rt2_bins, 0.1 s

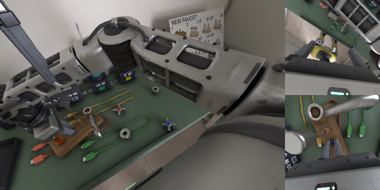R 392 101 57, 3 -21 -98, -99 -15 0, 13. L 261 70 358, 0 0 -100, 34 -94 0, 110. Base. Head -30 50. Camera 106 -39 463, 55 -32 -77, -51 -86 0

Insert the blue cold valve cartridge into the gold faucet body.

0 128 128 134 128 128 128 255 128 128 128 128 128 128 0 128 128 128 128 128
